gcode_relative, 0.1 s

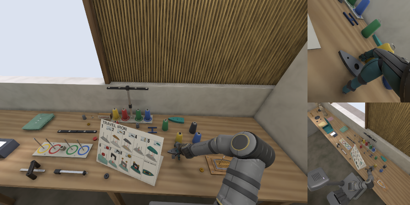R 490 15 803, 0 0 -100, 99 14 0, 81, tips 13 -11 103, 17 89 104, 3 90 105. Base. Camera 27 162 1575, 80 3 -59, 4 -100 0

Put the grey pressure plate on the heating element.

G91 G1 X0.1 Y-0.2 Z-2.2
